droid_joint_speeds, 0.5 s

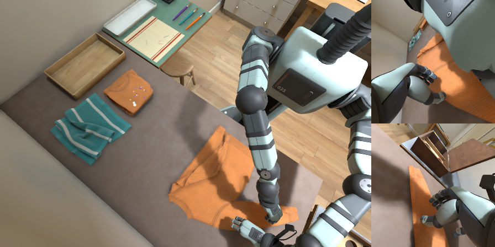R joints 104 -16 50 63 15 -17 -64, 511 203 828, 2 2 -100, 29 96 3, 36, tips 12 15 105, 18 64 105, 3 63 106, -11 64 103. L joints 95 19 58 41 38 -56 -128, 621 152 830, 1 -4 -100, -8 100 -4, 36, tips 13 -15 104, 17 -64 105, 3 -64 105, -11 -65 102. Torso joints 665. Base. Camera 702 -131 1616, -33 -18 -93, -61 79 7

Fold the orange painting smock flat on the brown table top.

[0.00, 0.00, 0.00, 0.00, 0.00, 0.00, 0.00, 0.55, 0.000, 0.000, 0.000, 0.000, 0.000, 0.000, 0.000, 0.000, 0.000, 0.000, 0.000, 0.000, 0.00, 0.00, 0.00, 0.01, 0.00, 0.01, 0.00, 0.54, 0.000, 0.000, 0.000, 0.000, 0.000, 0.000, 0.000, 0.000, 0.000, 0.000, 0.000, 0.000, 0.000, 0.000, 0.000, 0.000]
